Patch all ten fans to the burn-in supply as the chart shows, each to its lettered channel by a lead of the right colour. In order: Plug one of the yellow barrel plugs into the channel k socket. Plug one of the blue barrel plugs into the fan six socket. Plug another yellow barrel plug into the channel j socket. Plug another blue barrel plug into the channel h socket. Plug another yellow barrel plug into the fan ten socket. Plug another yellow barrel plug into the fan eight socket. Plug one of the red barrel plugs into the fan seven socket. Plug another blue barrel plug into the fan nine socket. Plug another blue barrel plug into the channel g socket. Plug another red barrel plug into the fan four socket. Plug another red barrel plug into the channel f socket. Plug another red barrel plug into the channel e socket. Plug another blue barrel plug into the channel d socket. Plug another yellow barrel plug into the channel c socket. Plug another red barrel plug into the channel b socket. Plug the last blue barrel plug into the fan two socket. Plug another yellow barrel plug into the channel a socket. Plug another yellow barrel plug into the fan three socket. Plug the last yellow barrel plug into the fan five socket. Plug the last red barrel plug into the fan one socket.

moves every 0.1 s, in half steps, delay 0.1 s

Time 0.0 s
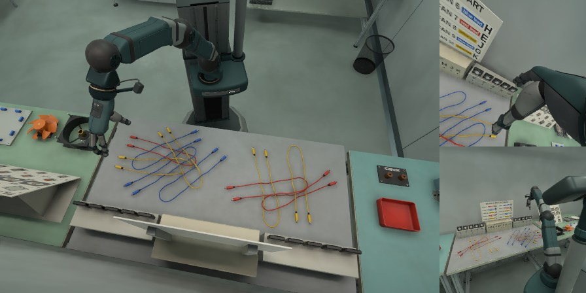C564 R421649331500600500456500410096t515488623i521606624m504606625e464637431

hold
Rm500498500
Ri498500500m500481499
Ri496500500m500456485
Ri495500500m501445462
Rm502459456
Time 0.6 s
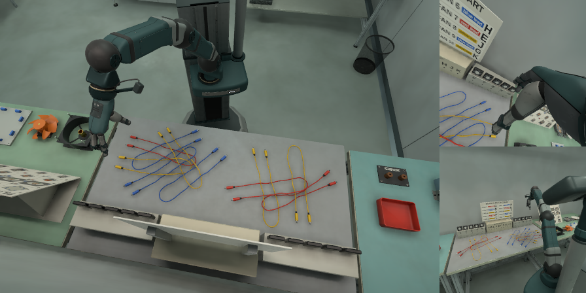C564 R421649331500600500456500410081t515488623i518606624m504562609e464637431

Ri498500500
Rm501496487
Rm501499493
Rm500500495
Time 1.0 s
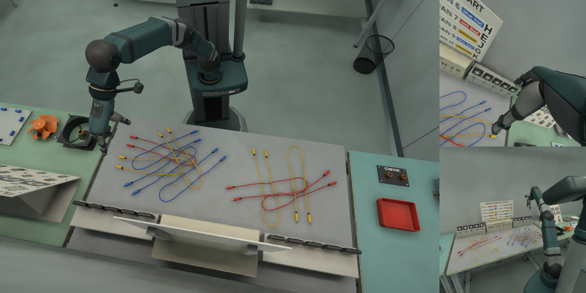C564 R421649331500600500456500410072t515488623i516605624m506544578e464637431

R500498500
R500494500e500494500
R500486500e500484500
R500478500e501476502
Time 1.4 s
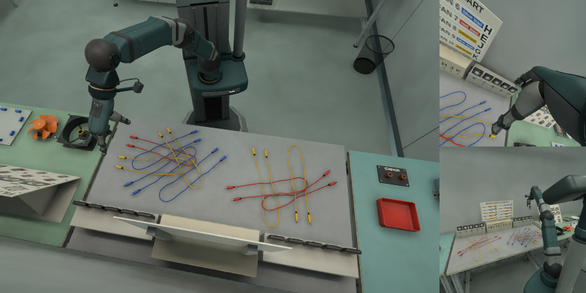C564 R421648331500600500456500410072t515488623i516605624m506544574e464637431

R500474500e500472500
R500468500e500466500
R500460500e500462500
R500454500e498460497
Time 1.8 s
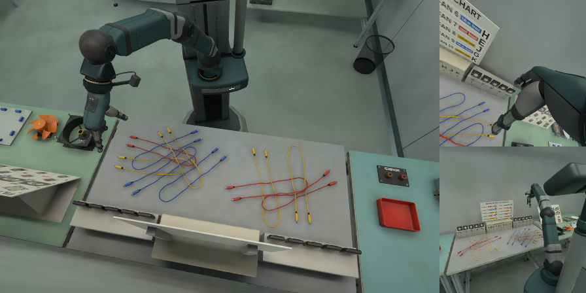C564 R421641331500600500456500410072t515488623i516605624m506544574e464629431

R500450500e497462492
R500450500e497464492
R500456500e499462498
R500460500e500460500
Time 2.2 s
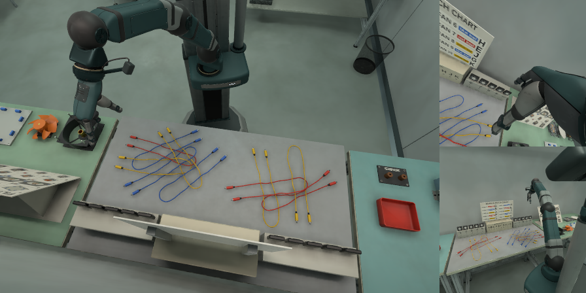C564 R421631331500600500456500410072t515488623i516605624m506544574e464623430

R500460500e501458502
R500458500e501458502
R500458500e500458500
R500458500e500460500
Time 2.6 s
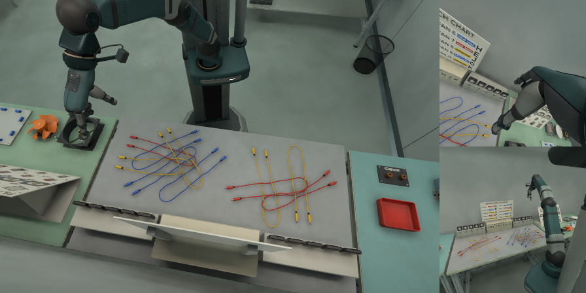C564 R421622331500600500456500410072t515488623i516605624m506544574e464614430

R500460500e500458500
R500458500e500458500
R500458500e501458502
R500458500e500460500
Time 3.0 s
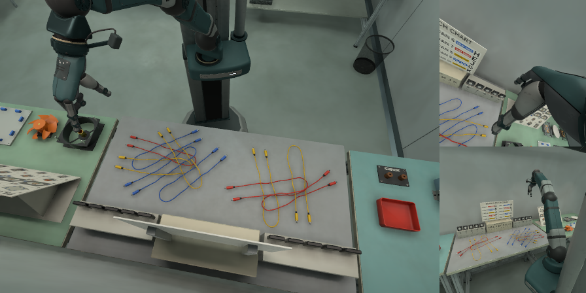C564 R421613331500600500456500410072t515488623i516605624m506544574e464605430

R500458500e500460500
R500460500e501458502
R500462500e501458502
R500460500e501458502
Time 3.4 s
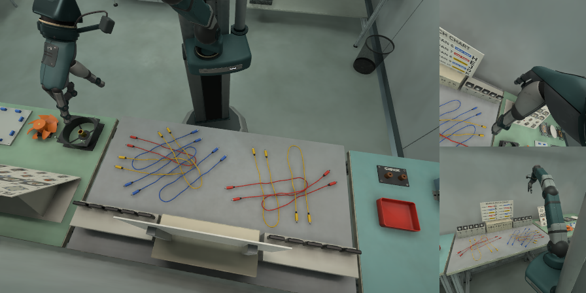C564 R421603331500600500456500410072t515488623i516605624m506544574e464594430

R500456500e500460500
R500458500e500458500
R500456500e500458500
R500458500e501456502
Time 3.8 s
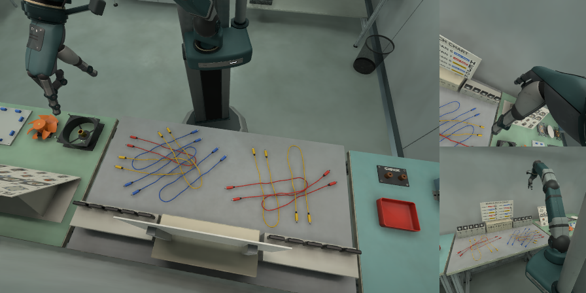C564 R421594331500600500456500410072t515488623i516605624m506544574e464585430

R500458500e500456500
R500456500e500460500
R500458500e500458500
R500460500e501458502
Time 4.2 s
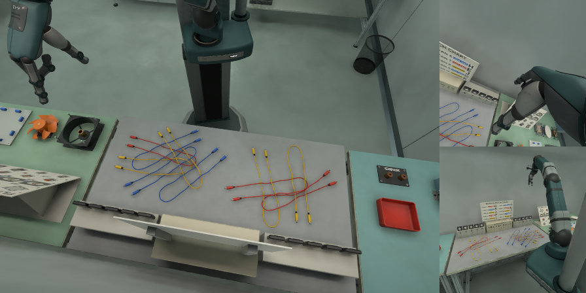C564 R421585331500600500456500410072t515488623i516605624m506544574e464575430

R500458500e500458500
R500458500e500458500
R500460500e501456502
R500458500e501458502
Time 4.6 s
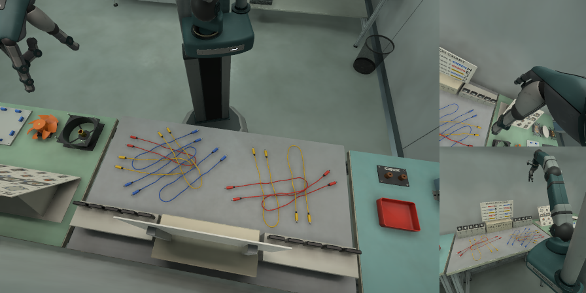C564 R421577331500600500456500410072t515488623i516605624m506544574e464568430

R500456500e500458500
R500456500e500458500
R500456500e500458500
R500458500e501456502
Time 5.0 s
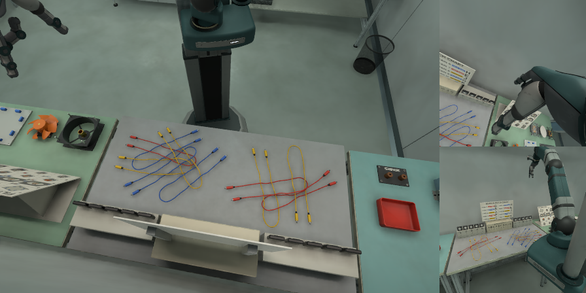C564 R421567331500600500456500410072t515488623i516605624m506544574e464559430

R500460500e501456502
R500460500e502456503
R500466500e503454508
R500472500e503456508
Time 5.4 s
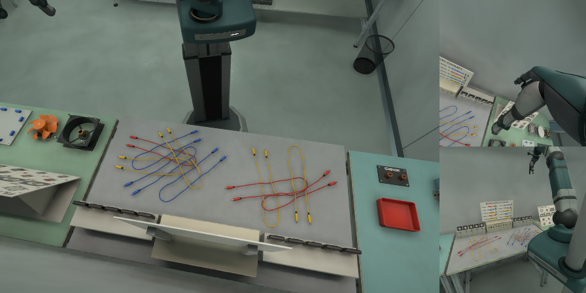C564 R421558331500600500456500410072t515488623i516605624m506544574e464547430

R500478500e502470503
R500486500e501484502
R500492500
hold
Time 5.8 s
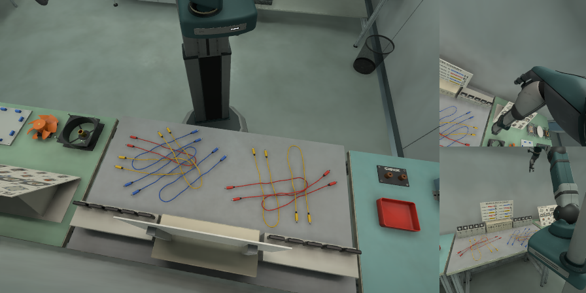C564 R421555331500600500456500410072t515488623i516605624m506544574e464542431

hold
hold
B498500499
B490500491
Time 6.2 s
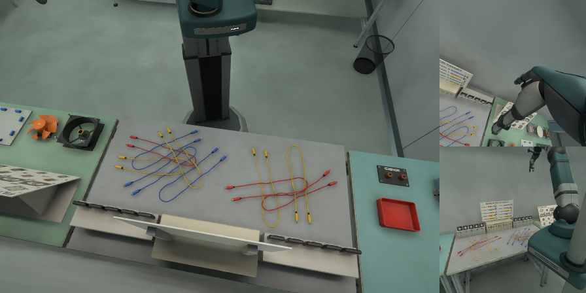C564 R421554331500600500456500410072t515488623i516605624m506544574e464543431

B475500479
R497496510 B460501466
R496494515 B451502458
R497496510 B450502457
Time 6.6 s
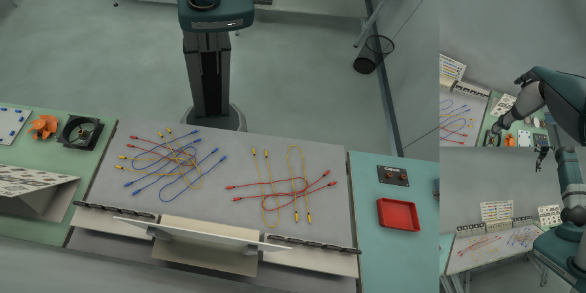C564 R408555349500600500450500413072t515488623i516605624m506544574e460543442

B455502464
B467501473
R503502493 B483500486
R503502493 B500500492
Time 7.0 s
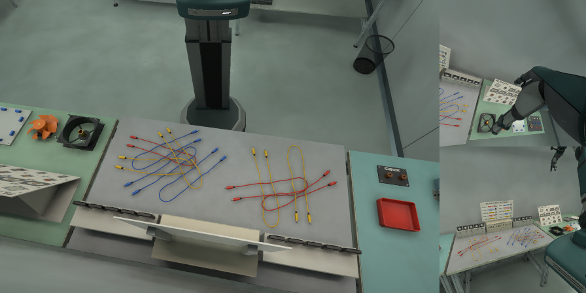C564 R393554375500600499441500419072t515488623i516605624m506544574e453543463

B515500484
B529499468
R495502496 B540498452
B550498442
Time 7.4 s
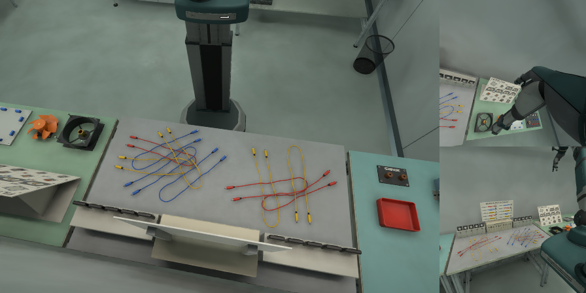C564 R383554373500600500436500423072t515488623i516605624m506544574e450542460

R495502496 B557497436
B561496429
B561496429
B558496434
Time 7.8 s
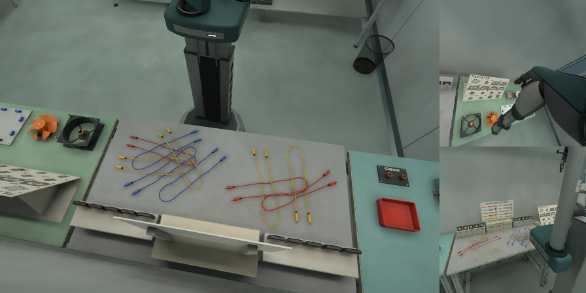C564 R352555370500600500422500438072t515488623i516605624m506544574e436543444

B552497440
B544498451
B533499463
B520499477
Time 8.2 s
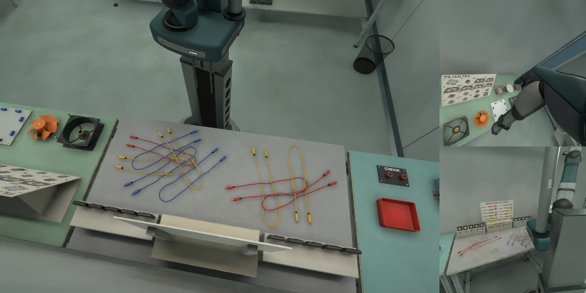C564 R326555373500600500412500452072t515488623i516605624m506544574e420543430

R505496507
R506496505
hold
hold
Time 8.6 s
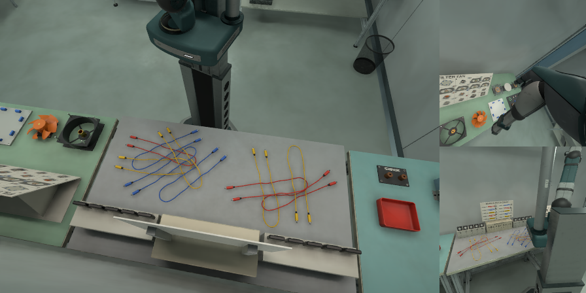C564 R323554374500600499411500454072t515488623i516605624m506544574e417543428

hold
hold
hold
hold
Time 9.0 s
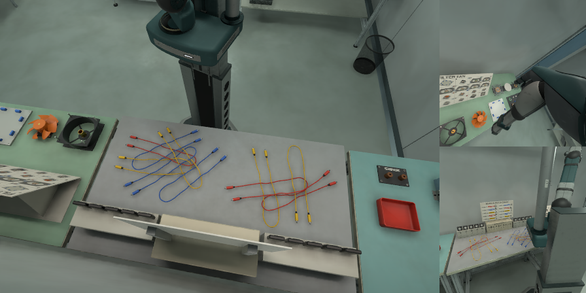C564 R323555374500600500411500454072t515488623i516605624m506544574e417543428

hold
R477516485501498502500t500502501i500498501
R452532470502494503500t500512501i500489501
R433556457503492505500
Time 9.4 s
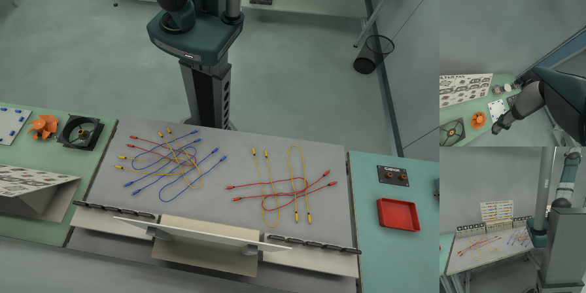C564 R318558371499600501412499452067t515490624i516601625m506544574e411547425

R425576450505490507500t500512501i499487498
R429594448506486508500t500507499i499487489
R435610446507482510500t500504498i500485483
R445620443508480511500t500506493i501489486
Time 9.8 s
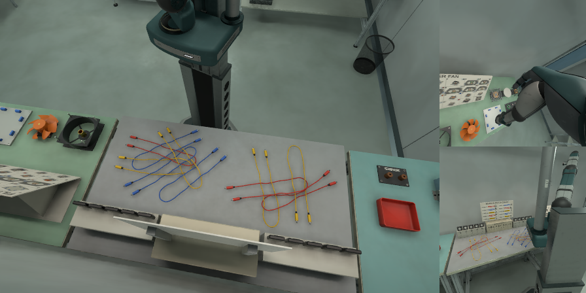C564 R303578360494600505418498443044t515503624i515581615m506544574e398565416

R459624446508480511500t501511486i502491493
R478624452508480511500t500510484i501490498
R497622461506480513500t501510488i501494500
R528618473505480511500t501510494i501496500
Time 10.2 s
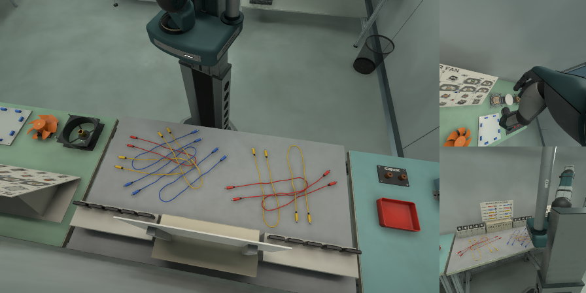C564 R296605350485598510428496431026t516516609i517570608m506544574e398566413

R558610488507482510500t501510498
R590596510506482508500t500501499i501495498m500500499
R613582528506484508500t500499500i500499500m501500500
R630582543505484507500t500501500
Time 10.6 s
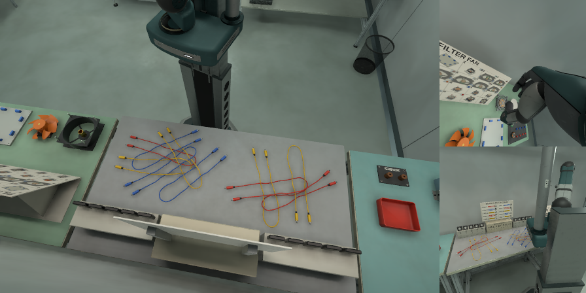C564 R313626351476596511438494422018t517522606i518566607m506544574e411551418

R651594555505484507500t500504500
R657604556507482507500t500503499i500497499m500500499
R640606546507480507500t500502500i499501500m499500500
R613606528507480507500
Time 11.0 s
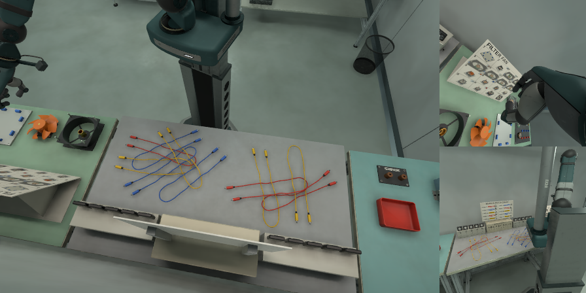C564 R344647363468594511450493414014t517525606i517566607m506544574e425540424

R591608511507478507500i500502500
R579610498507478507500
R574612490506476508500
R569612483507476510500
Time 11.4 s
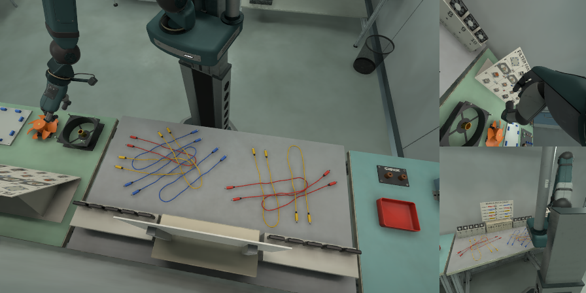C564 R362671364460591510465495406015t517526607i517568608m506544574e421545415

R564614477507476510500
R558616471504474509500
R553614465505474511500
R549612458504474512500
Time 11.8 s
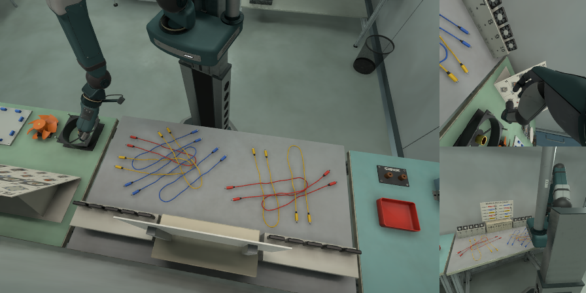C564 R373693359452588506482497402015t517526607i517568608m506544574e415557403

R543612453503476510500
R535604453503478510500
R532588458503480508500
R526570464502484506500
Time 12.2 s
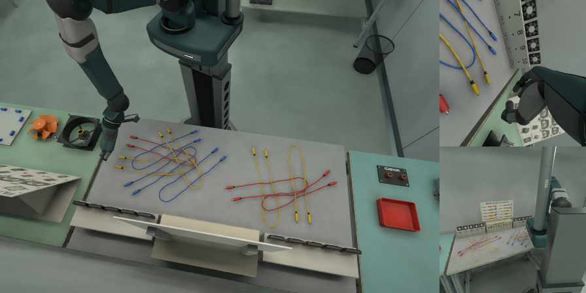C564 R381718348444583499501499400015t517526607i517568608m506544574e412584385

R518552473501490504500
R513536481500492503500
R510524486500494503500
R506514491
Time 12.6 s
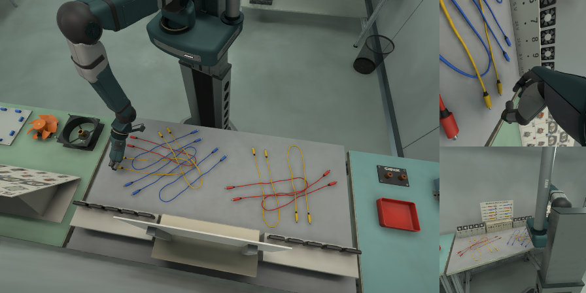C564 R384727344442581496507500400015t517526607i517568608m506544574e413594381

hold
hold
hold
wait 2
R502512489500498500500
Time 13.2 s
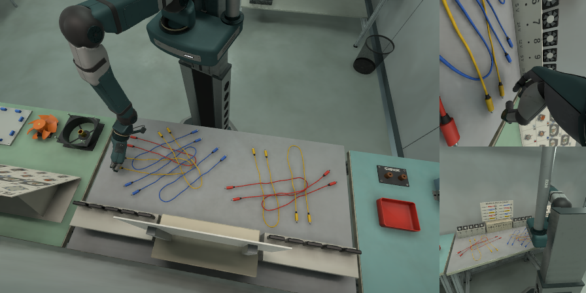C564 R384727343442581495508500400015t517526607i517568608m506544574e413594380

R504526478501496502500
R505536479501496502500
R504538485
R503530493
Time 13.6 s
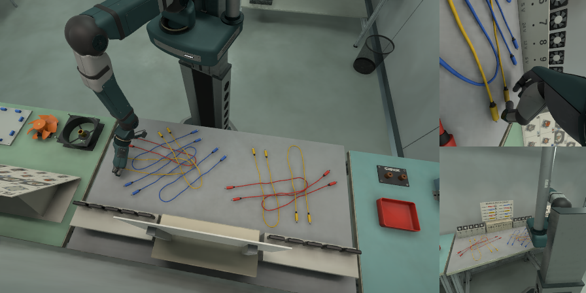C564 R385734339441581494510500401015t517526607i517568608m506544574e414601378

R503520498500500500500
R502512499
Rt501499500
Rt502499500i500501501
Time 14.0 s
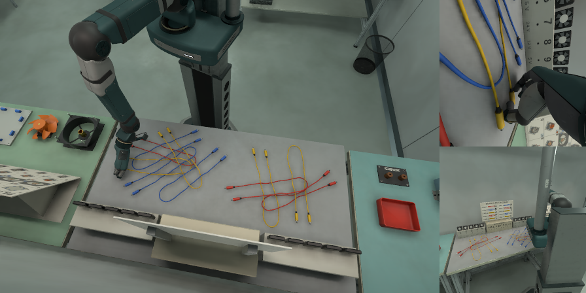C564 R385736339441581494510500401014t516526606i517567606m506544574e414604378

Ri500501502
hold
Rt502499501
Ri499502502
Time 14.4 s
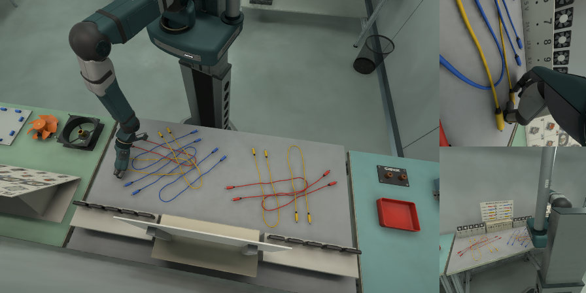C564 R385736339442581494510500401014t516526606i517567607m506544574e414604378

Rt502499501
R500504503i499503503
R500500503t502504501i500497502
Ri500496501
Rt500505500i501495500
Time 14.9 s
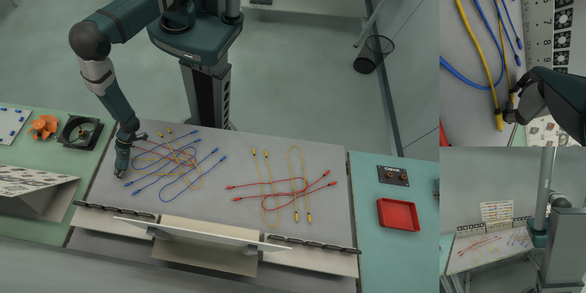C564 R385736339442581494510500401013t518527607i517566608m506544574e414603378

Ri501494500
Rt500502500i501494500
Rt500502500i500495500
Rt500497500i501495500
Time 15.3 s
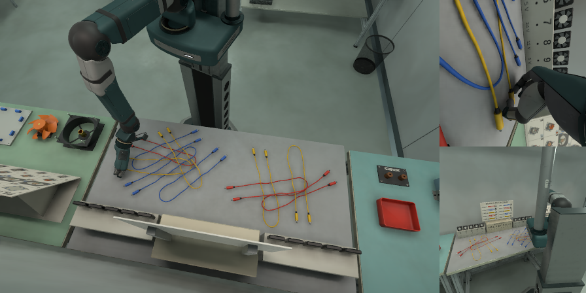C564 R385736339442581494510500401006t518531607i518560608m506544574e414603378

Ri501495500
Ri501495500
Ri500495500
Ri500495500
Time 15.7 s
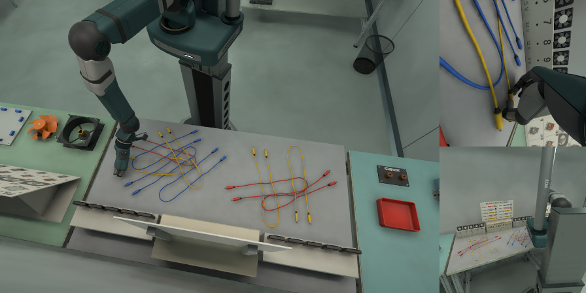C564 R385736339442581494510500401006t518528607i519555608m506544574e414603378

Rt500502499i500499499
Rt500505498i500499498m500500498
Rt501507498i501497498m500500497
hold
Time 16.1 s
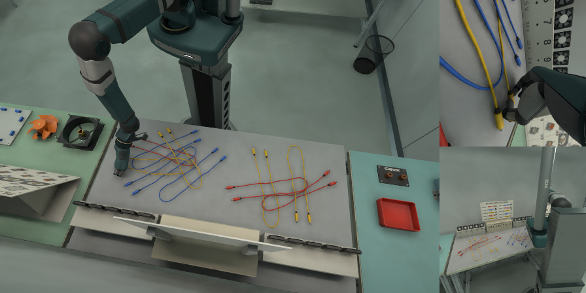C564 R385736339442581494510500401003t517530606i519554607m506544573e414603378

Ri501495498m500500497
Rm500500497
Rm500500497
hold
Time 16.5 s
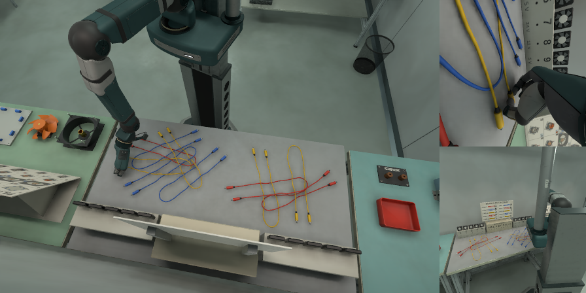C564 R385736339442581494510500401002t517532607i519555608m506544569e414603378

Rm500500497
hold
Rt501504496i501492496m500500497
Rt501509494i502488493m500501498
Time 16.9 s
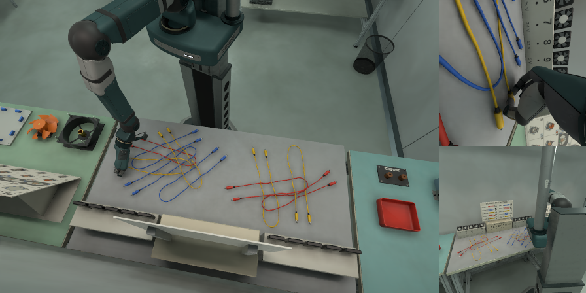C564 R385736339442581494510500401002t517532607i519555608m506544566e414603378

R500500500t502512492i503486491m500501498
R502488499
R505472497501498502500t501510493i502487492m500501498
R522456489507490503500t500506495i502491495
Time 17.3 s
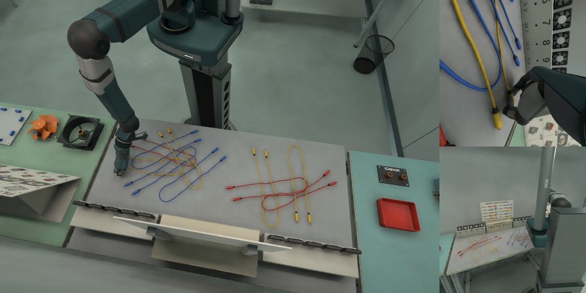C564 R385733339441581494511501401002t518533607i519555608m506545563e415600378

R544452479513480505500t500504496i501493496
R568456464520468508500t500505496i500492496
R588464455524458510500t500504496i500493496
R599470450527454510500i502492496
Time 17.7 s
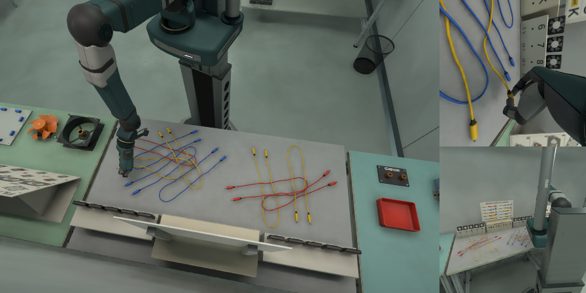C564 R399723332439578491533515407003t518533607i519555608m506545562e425588376

R601476448527452510500t500506495i502490494
R602480447527450510500t500508494i502489493
R605484448525450512500t500509494i502488493
R605486448524450513500t500510493i502486492
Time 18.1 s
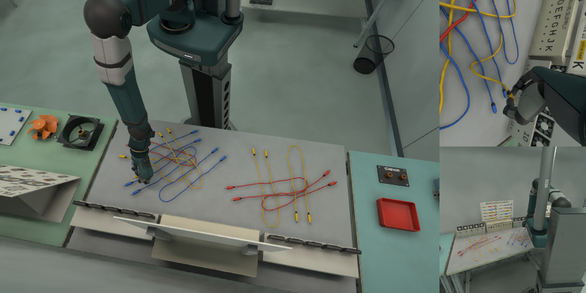C564 R420719320436575483562536430002t518533607i520555608m506545562e440582373

R605488448524450513500t501511492i501485490
R606492449522450511500
R603496449522452511500
R601502448522452511500
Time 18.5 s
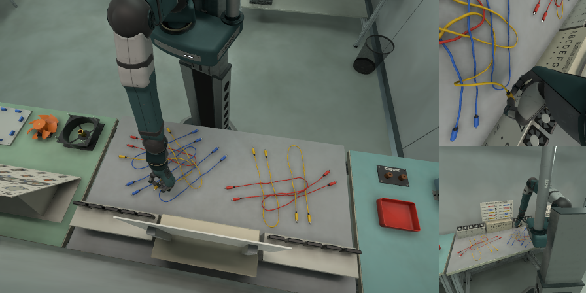C564 R442717309438573472578552465002t517533607i520555609m506545562e454583370

R592510447520456511500
R566520448513468508500
R540528450508482504500
R517530458
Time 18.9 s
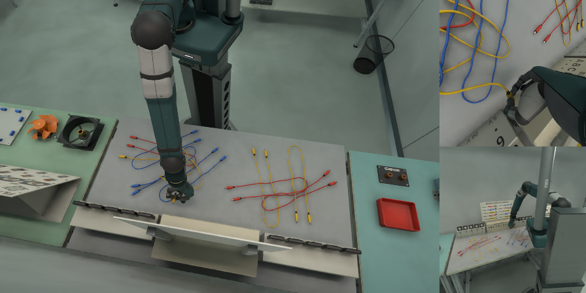C564 R456721297441573465580560491002t517533607i520555609m506545562e462593367

R505528469500498500500
R501520480
R500512486
Rt502510494i502487491
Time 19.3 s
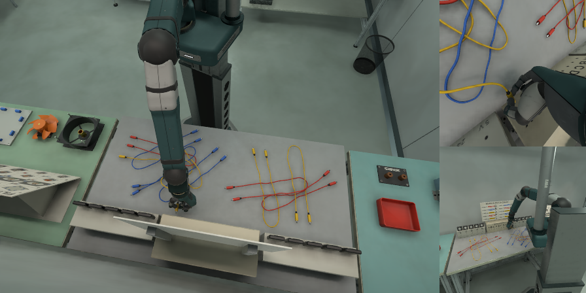C564 R457725292442573465580560492002t517533607i520555608m506545562e462600366

Rt502505496i501490494
Rt501503497i501492495
hold
hold
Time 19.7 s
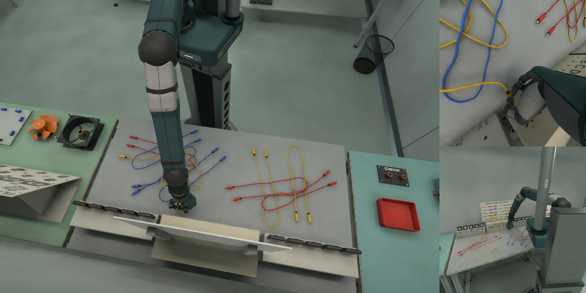C564 R457726292442573465580560492002t518533607i520555608m506545562e462601366

hold
hold
R498500494494502499500
R497500490489506498500
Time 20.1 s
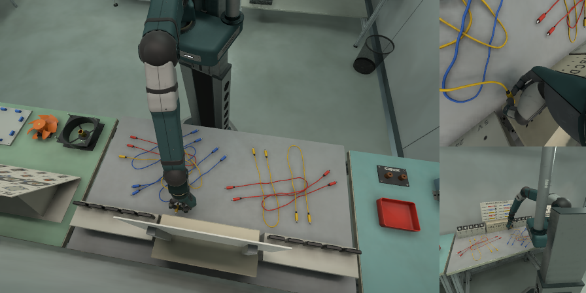C564 R457726292442573464580560491002t518533607i519555608m506545562e462601366

R498500487488506496500
R498498487489504498500
R496500488492502499500
R497500490
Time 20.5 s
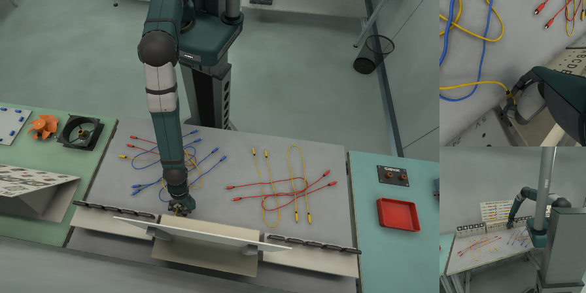C564 R456725288441571460580557483002t518533607i519555608m506545562e462601366

R499500488
R498498487500500500500
R498498487t499506496i502490494
R498496487t499507495i502489493
